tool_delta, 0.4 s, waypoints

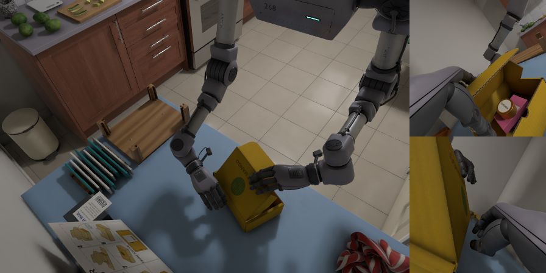R 5 899 434, 42 77 -48, 33 -62 -71, 13, tips 15 33 125, 22 61 125, 5 60 126, -12 61 121, -31 62 110. L 155 809 447, -52 85 2, 85 52 -3, 96, tips 16 14 122, 26 -103 125, 5 -106 125, -16 -106 122, -40 -102 103. Base. Camera 963, -5 78 63, 100 6 0

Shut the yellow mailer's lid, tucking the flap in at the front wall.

R500499500500500500501t501500500i500500500m500500500r500501501l500500500 L511532515500500500493t500498501i499508502m500500500r501501500l500500500 B500500500
